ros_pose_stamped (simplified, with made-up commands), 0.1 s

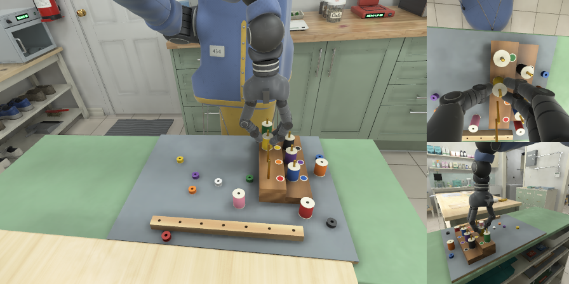R 533 204 104, 4 6 -100, -17 98 5, 16, tips 0 -20 176, 15 20 177, -15 18 178. Camera 1080 272 509, -73 -30 -61, -32 94 -9
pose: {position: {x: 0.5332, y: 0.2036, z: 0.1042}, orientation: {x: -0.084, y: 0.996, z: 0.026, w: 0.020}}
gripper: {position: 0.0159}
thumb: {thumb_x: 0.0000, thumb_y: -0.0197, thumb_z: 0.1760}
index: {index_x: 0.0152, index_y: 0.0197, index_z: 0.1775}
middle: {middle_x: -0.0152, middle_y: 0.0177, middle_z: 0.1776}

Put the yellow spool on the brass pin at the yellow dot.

pose: {position: {x: 0.5337, y: 0.2036, z: 0.1054}, orientation: {x: -0.084, y: 0.996, z: 0.027, w: 0.021}}
gripper: {position: 0.0010}
thumb: {thumb_x: 0.0000, thumb_y: -0.0117, thumb_z: 0.1730}
index: {index_x: 0.0152, index_y: 0.0127, index_z: 0.1755}
middle: {middle_x: -0.0152, middle_y: 0.0117, middle_z: 0.1756}
